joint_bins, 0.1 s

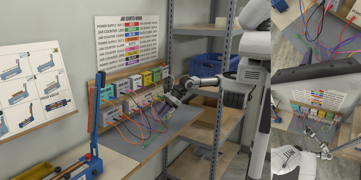R joints 96 88 -89 144 -95 52 3, 610 -13 119, 48 45 -75, 72 -69 4, 26. Torso joints 623. Base. Camera 174 1096 654, 45 -83 -32, -88 -47 -1

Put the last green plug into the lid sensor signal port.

117 124 121 128 122 125 129 61 128 128 128 128
